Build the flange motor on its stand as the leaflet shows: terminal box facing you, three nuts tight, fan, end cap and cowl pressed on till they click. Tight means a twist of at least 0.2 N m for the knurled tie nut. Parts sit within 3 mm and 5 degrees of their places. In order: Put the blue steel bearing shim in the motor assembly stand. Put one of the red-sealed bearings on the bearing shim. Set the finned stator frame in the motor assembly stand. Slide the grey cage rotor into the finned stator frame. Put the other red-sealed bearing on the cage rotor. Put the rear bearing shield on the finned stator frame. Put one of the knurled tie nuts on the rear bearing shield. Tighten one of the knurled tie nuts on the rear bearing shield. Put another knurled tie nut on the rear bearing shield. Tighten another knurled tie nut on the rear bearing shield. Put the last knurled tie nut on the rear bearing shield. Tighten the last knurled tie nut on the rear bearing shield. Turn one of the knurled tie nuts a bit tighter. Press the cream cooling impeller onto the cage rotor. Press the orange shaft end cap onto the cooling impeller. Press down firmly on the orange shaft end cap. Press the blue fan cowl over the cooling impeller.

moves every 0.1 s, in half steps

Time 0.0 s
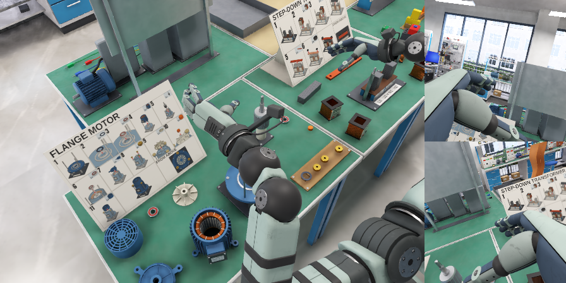C550 R574642442413549494496504600081t513490603i518589604m503590605r489590602e682615421 L488609376505528596591538484081t513510603i518411604m503411605r489410602e502648277

R502498500 L504498499
R502494500 L504494499
R504484499e500486500 L502484498e500484500
R504470497e500470502 L502468498e500470500
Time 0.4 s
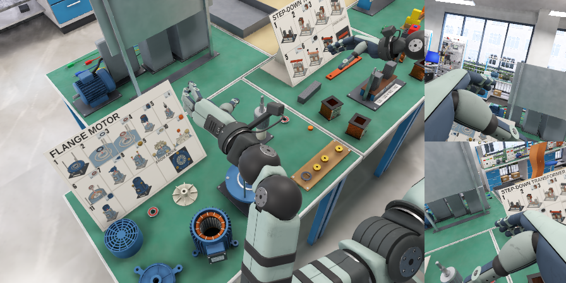C550 R574640443413549494496504600081t513490603i518589604m503590605r489590602e682614421 L488607376505528596591537484081t513510603i518411604m503411605r489410602e502647277

R504456497e498458500 L504454497e500458500
R504446497e500454498 L504446499e499450504
R502446500e500454498 L504446499e499450504
R502454500e498456500 L504454499e498456502
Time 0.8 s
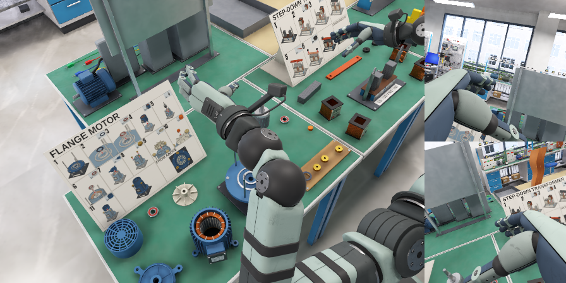C550 R574629442413549494496504600081t513490603i518589604m503590605r489590602e683604421 L488596376505528596591538484081t513510603i518411604m503411605r489410602e502637278

R502460500e498458502 L504458499e500458500
R502458500e500458502 L502456500e500456500
R504454497e500458500 L504452497e500456500
R504458497e500460500 L504458497e500460500
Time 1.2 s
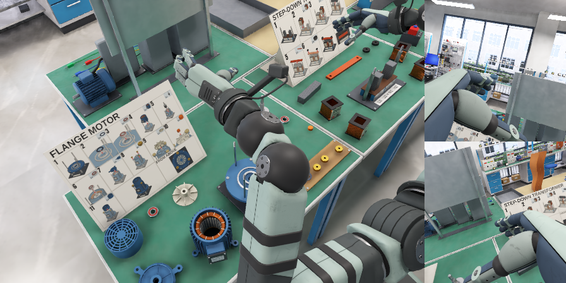C550 R574620442413549494496504600081t513490603i518589604m503590605r489590602e683595421 L488587376505528596591538484081t513510603i518411604m503411605r489410602e502628277

R504460497e500460500 L504458497e500460500
R502460500e498460502 L502460500e500460500
R502464500e499462504 L504464499e500462498
R502474500e499468506 L504474499e499472496
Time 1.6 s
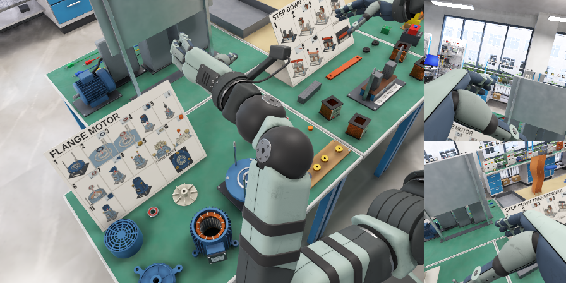C550 R573613442413549494496504600081t513490603i518589604m503590605r489590602e682587421 L488579376505528596591538484081t513510603i518411604m503411605r489410602e502620277

hold
hold
R504500499
hold
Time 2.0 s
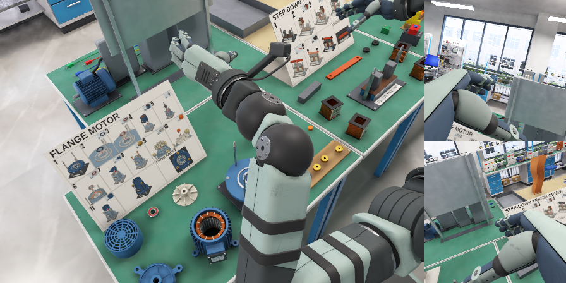C550 R573612443413549494496504600081t513490603i518589604m503590605r489590602e682585421 L488579376505528596591537484081t513510603i518411604m503411605r489410602e502618277

hold
B500501500
B498506502
B494516505
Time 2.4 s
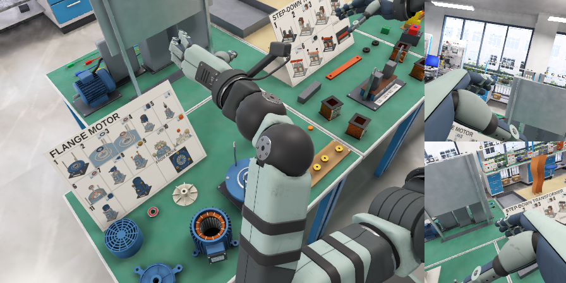C550 R573613442413549494496505600081t513490603i518589604m503590605r489590602e682585421 L488579375504529596591538485081t513510603i518411604m503411605r489410602e502618276

B490528509
B486538512
B482546514
B480553516
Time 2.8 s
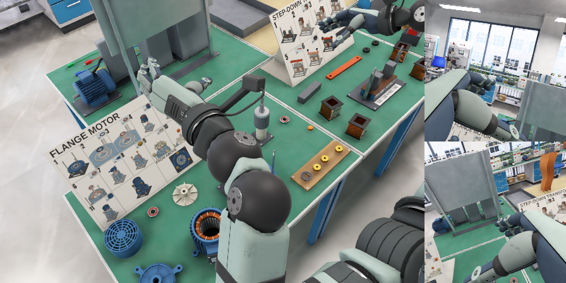C550 R557612425413549491492504600081t513490603i518589604m503590605r489590602e669584410 L474579355501528596592537488081t513510603i518411604m503411605r489410602e494618259

B479557518
B478559519
B477559519
B478558518
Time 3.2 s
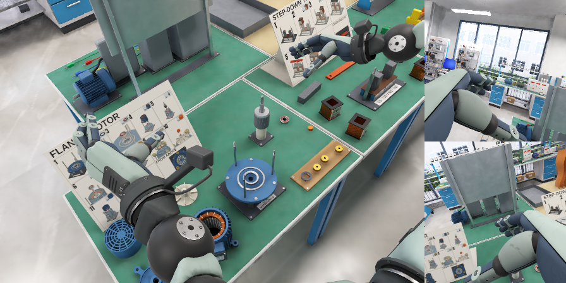C550 R535612400414549486486504599081t513490603i518589604m503590605r489590602e648585391 L457579325496528596592537493081t513510603i518411604m503411605r489410602e482618232

B480553516
B483547514
B486539512
B489530510
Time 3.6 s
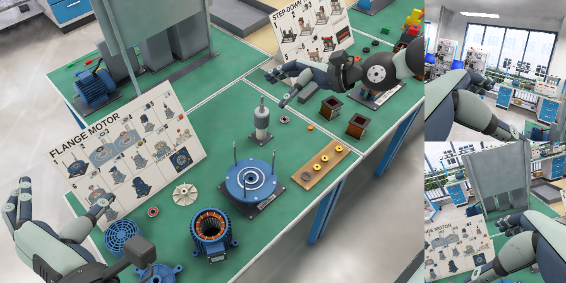C550 R521612381414549483483504598081t513490603i518589604m503590605r489590602e632585375 L445579304492528596593537497081t513510603i518411604m503411605r489410602e473618208

B493519506
hold
hold
hold
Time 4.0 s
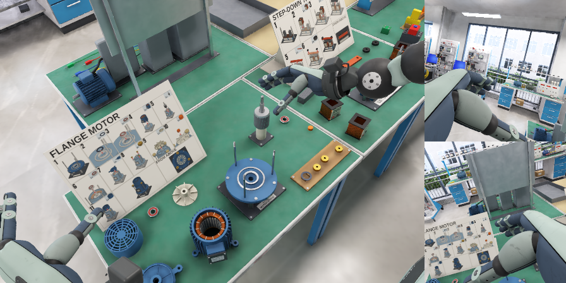C550 R518612377415549482482505598081t513490603i518589604m503590605r489590602e629585371 L443579299491528595593538497081t513510603i518411604m503411605r489410602e470617203

hold
hold
hold
hold
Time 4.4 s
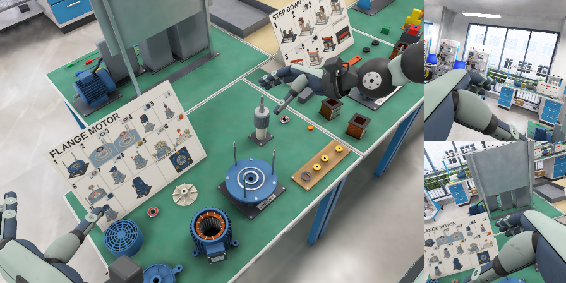C550 R517612376415549482482504598081t513490603i518589604m503590605r489590602e629585371 L442579298491528596593537498081t513510603i518411604m503411605r489410602e471618203

hold
hold
hold
Ri499500500m500494500r500499500
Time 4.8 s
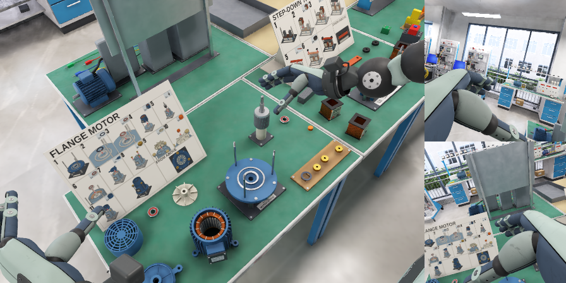C550 R518612377415549482482504598081t513490603i518589604m503589605r489590602e628585371 L443579299491528595593538498081t513510603i518411604m503411605r489410602e471618203

Ri497500500m500472495r500483501
Ri496500500m501453477r501456489
Ri496500500m502457464r502447464
Rm502476467r502464455
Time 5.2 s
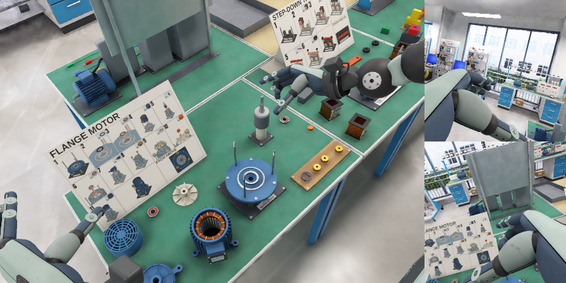C550 R518612377415549482482504598062t513490603i513588604m505540577r491538580e628585371 L443579299491528595593538498081t513510603i518411604m503411605r489410602e471618203

Rm501492481r501487466 L504498499
Rr501499485
Rm500499495
R504500499t500501501i500498501m500500496r500500498 L504500499t500499501i500502501m500502500r500502500
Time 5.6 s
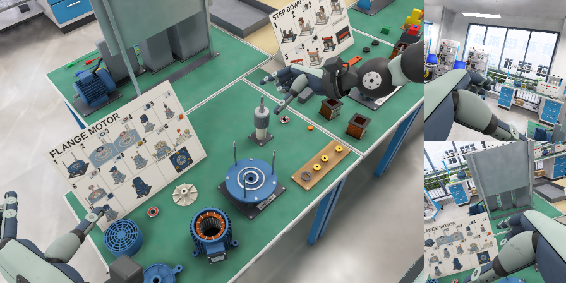C550 R518612377415549482482504598060t513489603i513588604m505536564r492533556e628585371 L443579299491528595593538498081t513510603i518411604m503411605r489410602e471618203

R508510501502498498500t500505501i500495501 L507510505498502498500t500495501i500505501m500505500r500505500
R512522502503496493500t500508501i500492498 L512524512494504499500t500492501i500508501m500508500r500508500
R519540505506494487500t500510497i500490493 L517542522490506497500t500490501i500509500m500510500r500510500
R525558509510492482500t500510494i500490489 L523562533485508496500t500489500i500510500m500511500r500511500
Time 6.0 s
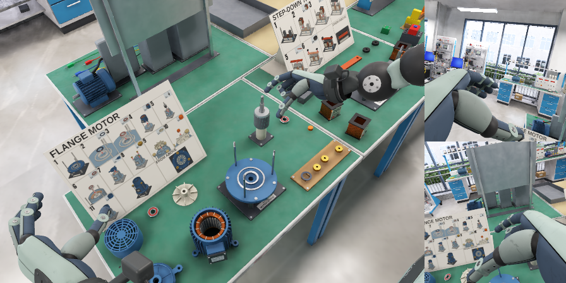C550 R520619378419555481479502598046t512498603i513576601m505536562r492533556e630586372 L445586302495534594593536493067t513501605i518421605m503420605r490420602e471619203

R534578513513488478500t500507494i500491489 L529584544481512493500t500489500i500510500m500511500r500511500
R540594514514484472500i500497494 L534598552477516491500t500495500i500501500m500504500r500506500
R545608516516484467500i500497496 L536608557475518491500t500490500i500507500m500504500r500506500
R545614516518484467500t499495491 L539614559473516492500t500499500i500501500m500501500r500501500
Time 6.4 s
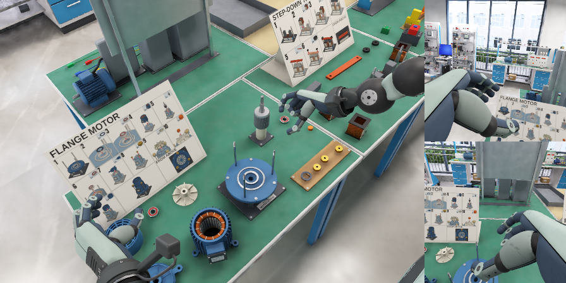C550 R528637380432570480470498595033t513508605i513570592m505536562r492533556e634593375 L451605311506547588593528479052t513492605i518427606m503427605r490428602e469619204

R545614516518482467500t499500488e509546521 L539616559472516490500t500497500i500504500m500505500r500503500
R547614516517482465500 L539616559472518490500t500494500i500503500m500502500r500502500
R549616517517482465500t500504494 L537616561472518490500t501478496i500512499m500506499
R547616518517482465500t500503498 L537616559473518492500t499500500i500502500m500502500
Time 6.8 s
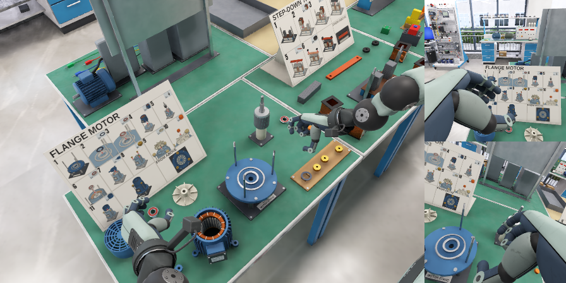C550 R539665385457589483455495589031t513508592i513568591m505536562r492533556e635602379 L460634325522565573591514461031t513478604i518437605m504433605r490431602e465616212

R547614518519482463500t500504500i500495499m500500499r500500499 L537616559473516492500t500506500m500501500e472492571
R549614515519482463500t500499500i500500501m501500500r500501500 L537616559472516490500e473492579
R546610514519482465500t500501499i500501501 L533616560472518490500e476494586
R544602514518482467500m500500501r500500501 L528616559472518490500t500502500e479504594
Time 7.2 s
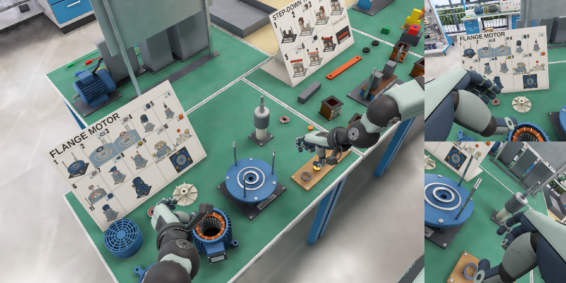C550 R548687388480598491444496583029t513510592i513567592m506536562r491534555e632609382 L467656336533575557586500450043t513488604i518433605m503433605r490431602e460614228

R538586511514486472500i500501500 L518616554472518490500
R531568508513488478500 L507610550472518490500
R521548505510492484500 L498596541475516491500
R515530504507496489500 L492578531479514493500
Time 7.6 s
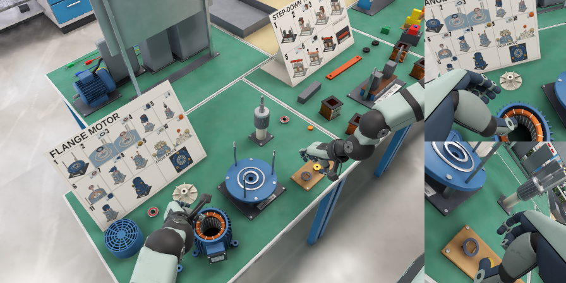C550 R555703391498600499436499577029t513511591i513568592m505536563r492534556e627613384 L469682347546582534578481440043t513489604i518433605m503433605r490431602e458617247

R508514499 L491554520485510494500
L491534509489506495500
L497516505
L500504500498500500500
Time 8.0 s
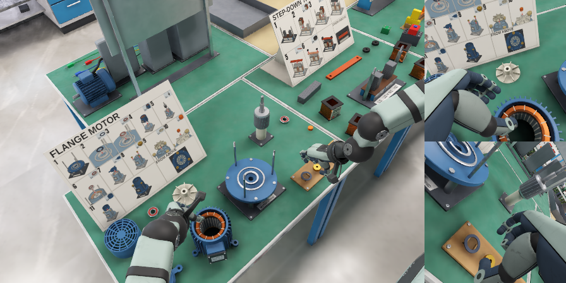C550 R556704391500600500436500577029t513511591i513568592m505536563r492534556e626614385 L467689349550583526575475438043t513489604i518433605m503433605r490431602e458619255

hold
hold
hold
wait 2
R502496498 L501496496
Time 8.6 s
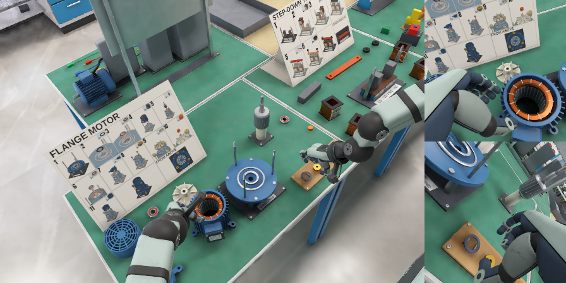C550 R555704391500600500436500577029t513511591i513568592m505536563r492534556e626614385 L467689349549583526575475439043t513489604i518433605m503433605r490431602e458618255

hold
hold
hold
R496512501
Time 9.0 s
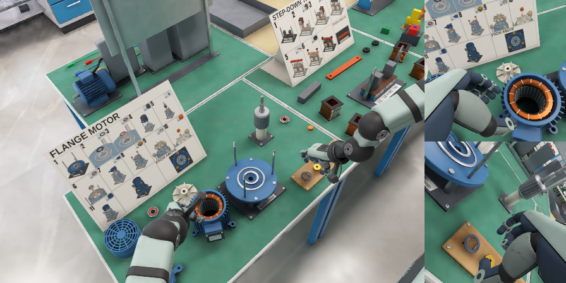C550 R556704391500600500436500577029t513511591i513568592m505536563r492534556e626614385 L467688349549583526575475439043t513489604i518433605m503433605r490431602e458618255

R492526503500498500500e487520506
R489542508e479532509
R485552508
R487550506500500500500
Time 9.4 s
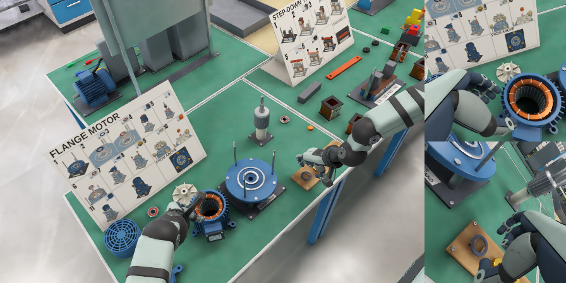C550 R553712393500600500435500576029t513511591i513568592m505536563r492534556e622619386 L467688349549583526575475439043t513489604i518433605m503433605r490431602e458618255

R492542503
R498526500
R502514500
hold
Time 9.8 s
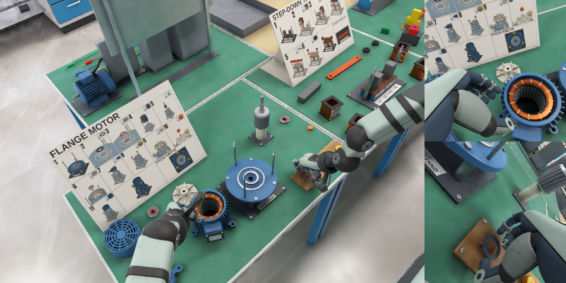C550 R552719393500600500435500576029t513511591i513568592m505536563r492534556e619623387 L467688349549583526575475439043t513489604i518433605m503433605r490431602e458618255

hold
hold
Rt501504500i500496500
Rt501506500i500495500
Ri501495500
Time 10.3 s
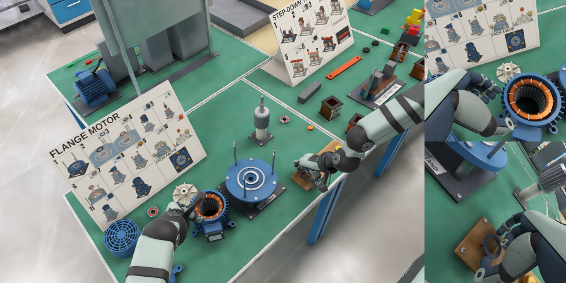C550 R552719393500600500435500576024t513514591i513565592m505536563r492534556e619623387 L467688349549583526575475439043t513489604i518433605m503433605r490431602e458618255

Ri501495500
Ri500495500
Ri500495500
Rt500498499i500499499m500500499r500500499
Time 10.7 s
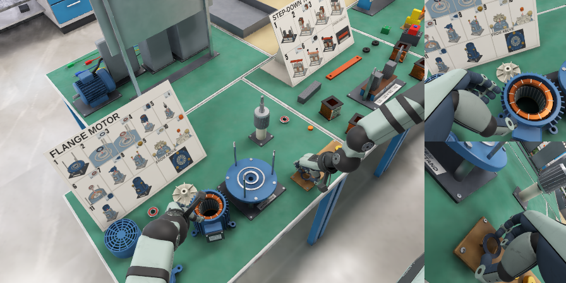C550 R552719393500600500435500576020t514516591i514560592m505536563r492534556e619623387 L467688349549583526575475439043t513489604i518433605m503433605r490431602e458618255

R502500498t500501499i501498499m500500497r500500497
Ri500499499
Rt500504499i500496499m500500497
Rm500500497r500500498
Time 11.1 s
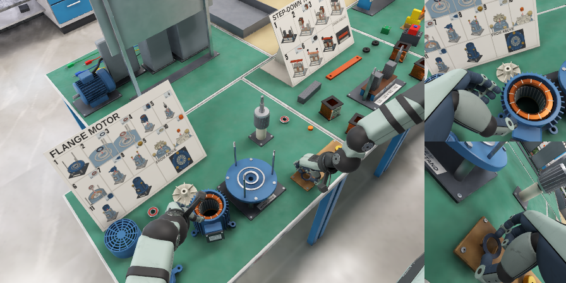C550 R552719393500600500435500576019t514516590i514560591m505537560r492534553e619623387 L467688349549583526575475439043t513489604i518433605m503433605r490431602e458618255

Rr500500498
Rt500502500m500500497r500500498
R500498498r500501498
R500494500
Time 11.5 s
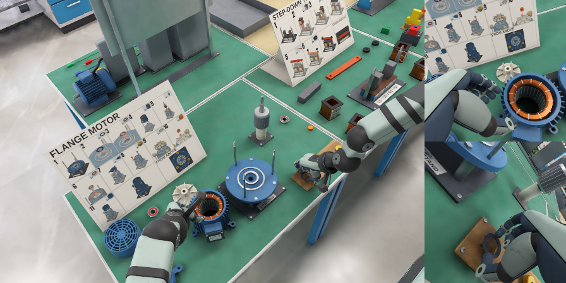C550 R552719393500600500435500576018t514517590i514559591m505537557r492534551e619623387 L467688349549583526575475439043t513489604i518433605m503433605r490431602e458618255

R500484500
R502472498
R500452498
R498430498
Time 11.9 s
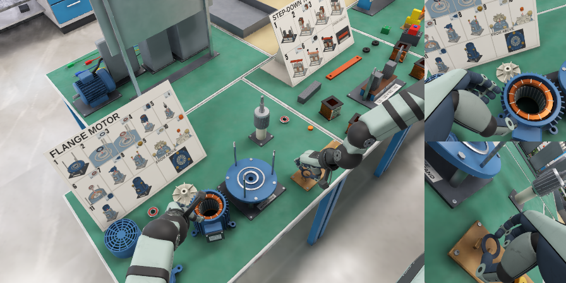C550 R552713393500600500435500576017t514518591i514559591m505537556r492535550e620619386 L467688349549583526575475439043t513489604i518433605m503433605r490431602e458618255

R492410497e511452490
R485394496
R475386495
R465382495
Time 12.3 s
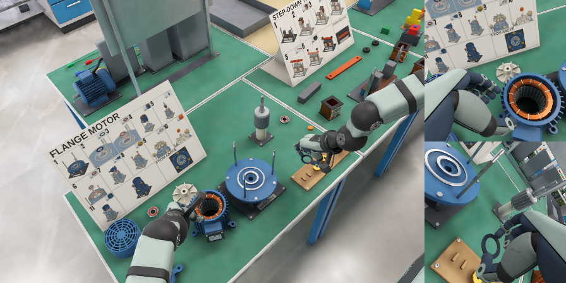C550 R549692393500600500435500576017t514518591i514559591m505537556r492535550e622607383 L467688349549583526575475439043t513489604i518433605m503433605r490431602e458618255

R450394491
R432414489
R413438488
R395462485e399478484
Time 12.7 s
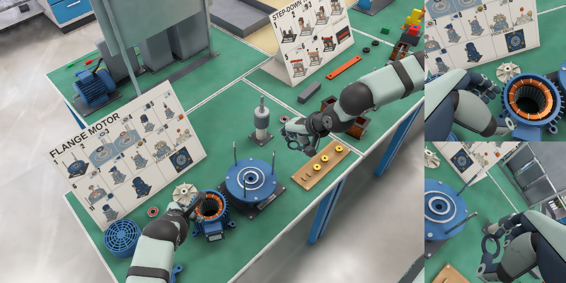C550 R535674391500600500435500576017t514518591i514559591m505537556r492535550e610594379 L467688349549583526575475439043t513489604i518433605m503433605r490431602e458618255

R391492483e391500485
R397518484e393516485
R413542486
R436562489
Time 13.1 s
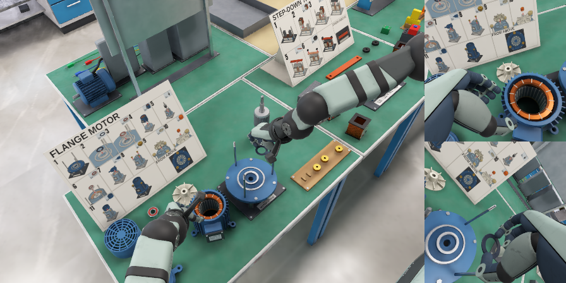C550 R513676388501600500435501576017t514518591i514559591m505537556r492535550e588596375 L467688349549583526575475439043t513489604i518433605m503433605r490431602e458618255

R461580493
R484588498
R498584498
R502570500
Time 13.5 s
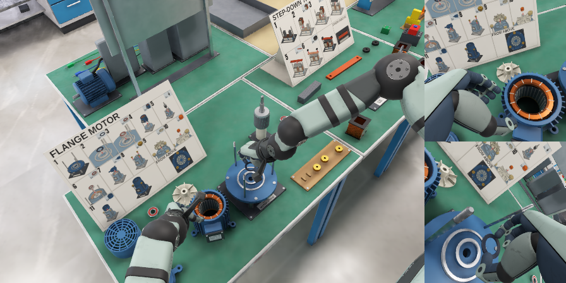C550 R507692387501600500436501576017t514518591i514559591m505537556r492535550e579607376 L467688349549583526575475439043t513489604i518433605m503433605r490431602e458618255

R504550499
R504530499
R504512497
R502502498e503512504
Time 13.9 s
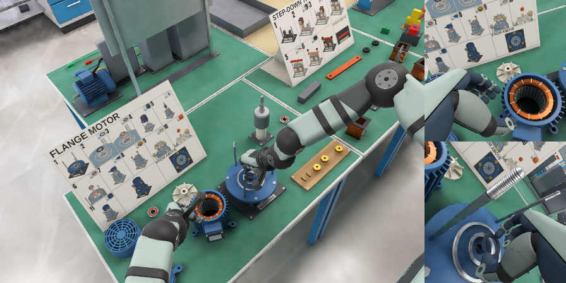C550 R507702387501600500436500576017t514518591i514559591m505537556r492535550e577611376 L467688349549583526575475439043t513489604i518433605m503433605r490431602e458618255

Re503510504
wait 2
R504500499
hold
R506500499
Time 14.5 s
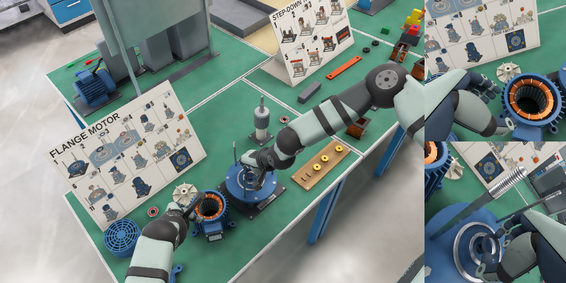C550 R507702387501600500435500576017t514518591i514559591m505537556r492535550e577612377 L467688349549583526575475439043t513489604i518433605m503433605r490431602e458618255

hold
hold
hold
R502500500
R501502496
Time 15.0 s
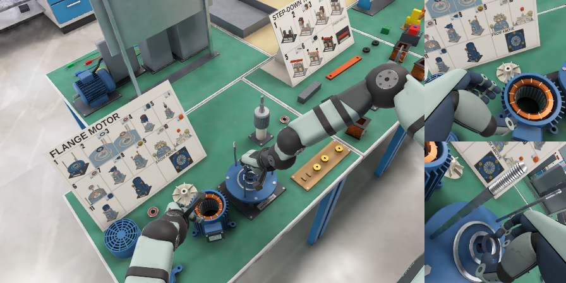C550 R508702387501600500435500576017t514518591i514559591m505537556r492535550e578612377 L467688349549583526575475439043t513489604i518433605m503433605r490431602e458618255

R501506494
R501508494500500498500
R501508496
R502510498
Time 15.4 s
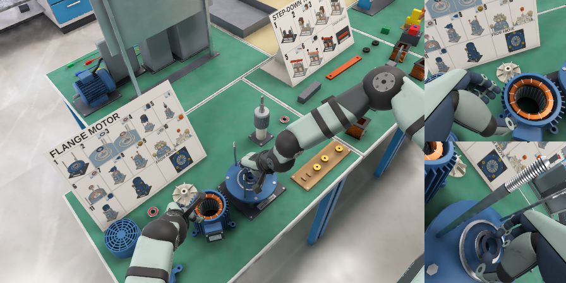C550 R507704386502600500436501576017t514518591i514559591m505537556r492535550e576613376 L467688349549583526575475439043t513489604i518433605m503433605r490431602e458618255

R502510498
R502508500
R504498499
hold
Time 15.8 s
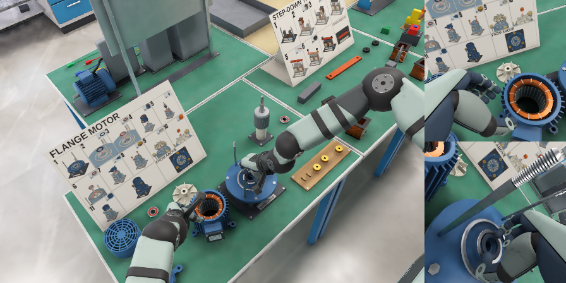C550 R508705386501600500435501576017t514518591i514558591m505537556r492535550e576614376 L467688349549583526575475439043t513489604i518433605m503433605r490431602e458618255

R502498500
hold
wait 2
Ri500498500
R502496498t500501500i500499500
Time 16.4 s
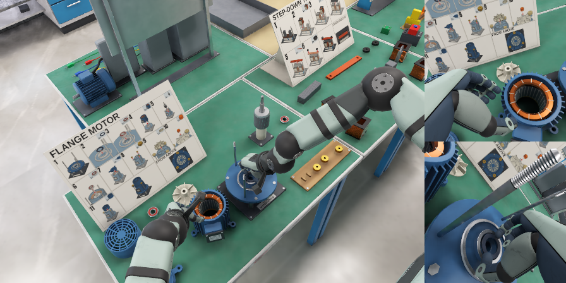C550 R508705386502600500435501576017t514518591i514558591m505537556r492535550e576614376 L467688349549583526575475439043t513489604i518433605m503433605r490431602e458618255

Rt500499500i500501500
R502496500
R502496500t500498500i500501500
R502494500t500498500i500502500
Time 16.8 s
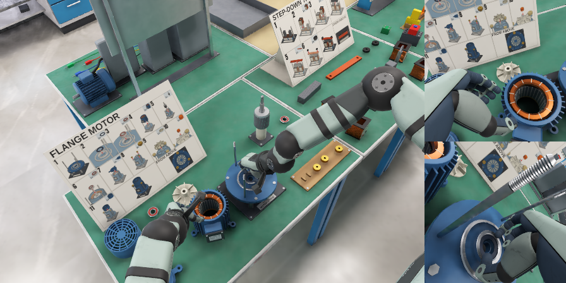C550 R507704386502600500435501576018t514517591i514559591m505537556r492535550e576613376 L467688349549583526575475439043t513489604i518433605m503433605r490431602e458618255

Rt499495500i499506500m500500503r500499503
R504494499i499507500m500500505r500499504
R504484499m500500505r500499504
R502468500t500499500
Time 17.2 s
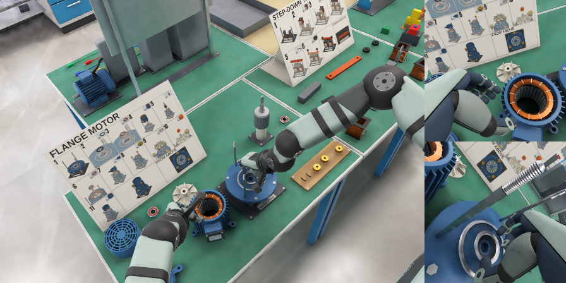C550 R508703386501600500435501576026t513512591i513566591m505536560r492534554e576612376 L467688349549583526575475439043t513489604i518433605m503433605r490431602e458618255

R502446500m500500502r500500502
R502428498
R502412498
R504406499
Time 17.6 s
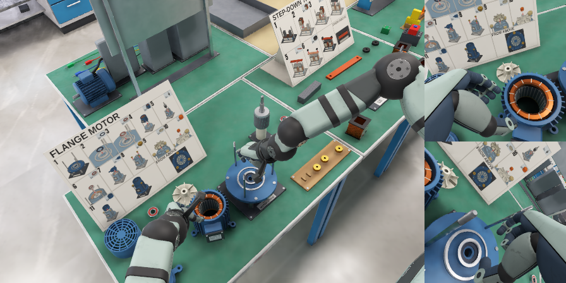C550 R507689386501600500435501576027t513512591i513567591m505536562r492534556e579603375 L467688349549583526575475439043t513489604i518433605m503433605r490431602e458618255

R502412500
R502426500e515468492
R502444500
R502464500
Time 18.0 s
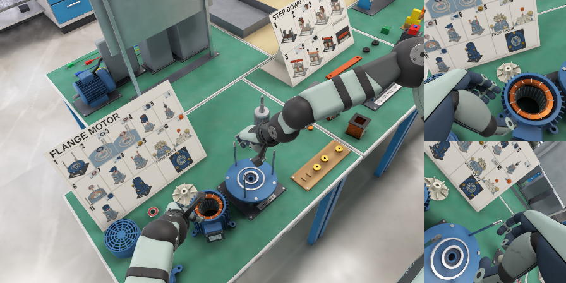C550 R508673386501600500435501576027t513512591i513567591m505536562r492534556e583595373 L467688349549583526575475439043t513489604i518433605m503433605r490431602e458618255

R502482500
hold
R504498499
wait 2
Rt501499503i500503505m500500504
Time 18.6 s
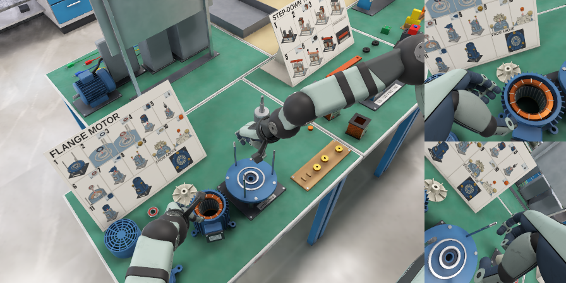C550 R508671386502600500435501576027t513512591i513567591m505536562r492534556e584594372 L467688349549583526575475439043t513489604i518433605m503433605r490431602e458618255

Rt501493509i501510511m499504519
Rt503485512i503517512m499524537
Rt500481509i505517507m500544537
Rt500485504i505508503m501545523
